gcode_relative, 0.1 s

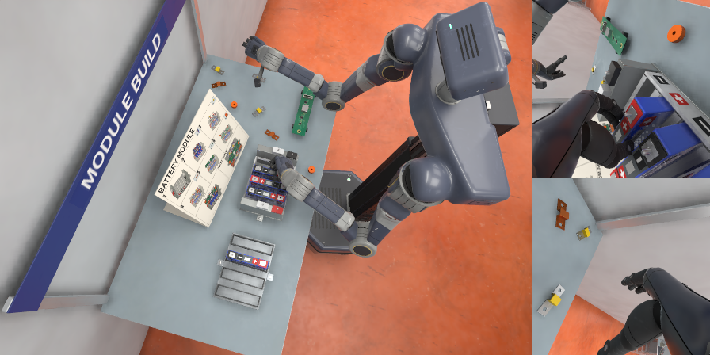R 505 -444 155, -30 -57 -77, 88 -47 0, 96, tips 15 -13 123, 21 106 124, 4 106 125, -13 107 122, -28 104 102. L 437 54 96, 54 -4 -84, 22 97 9, 22, tips 16 -28 124, 24 -66 125, 6 -65 125, -10 -42 56, -22 -42 51. Base. Camera 510 480 1244, -4 -33 -94, -100 -3 5

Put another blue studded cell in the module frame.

T2 G91 G1 X0.0 Y0.0 Z0.0 A0.0 B0.0 C0.0 S24.7
T2 M100 (thumb) -0.6 1.5 0.1
T2 M100 (index) 0.3 -1.9 0.0
T2 M100 (middle) -0.2 -2.0 0.0
